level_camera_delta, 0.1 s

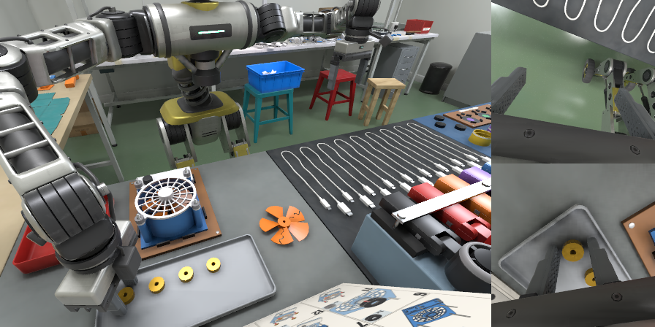R -198 407 183, 0 100 1, 1 -1 100, 36. L 318 251 763, 0 100 0, -88 0 -47, 110. Base. Camera 1223, 0 60 80, 100 0 0

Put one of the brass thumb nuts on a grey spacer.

R500500500500500500464 L500500500 B500500500
